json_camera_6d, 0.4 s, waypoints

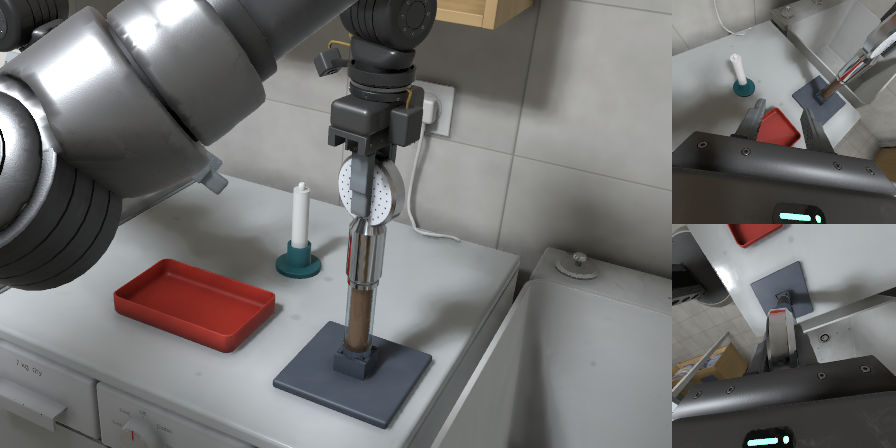R 38 -27 864, -6 89 46, 59 -34 73, 27. L -151 -63 963, 70 53 48, 24 46 -86, 50. Base. Camera 608, 6 -89 -46
{"right": {"position": [0.038, -0.027, 0.864], "rotation": [-0.806, -0.313, 0.503, 0.589, -0.338, 0.734], "gripper": 0.027}, "left": {"position": [-0.151, -0.063, 0.963], "rotation": [0.668, -0.719, -0.191, 0.245, 0.455, -0.856], "gripper": 0.050}, "base": [0.000, 0.000, 0.000]}

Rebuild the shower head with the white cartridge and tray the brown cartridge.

{"right": {"position": [0.038, -0.034, 0.860], "rotation": [-0.986, -0.122, 0.109, 0.153, -0.444, 0.883], "gripper": 0.016}, "left": {"position": [-0.151, -0.063, 0.962], "rotation": [0.668, -0.719, -0.192, 0.245, 0.456, -0.856], "gripper": 0.050}, "base": [0.000, 0.000, 0.000]}
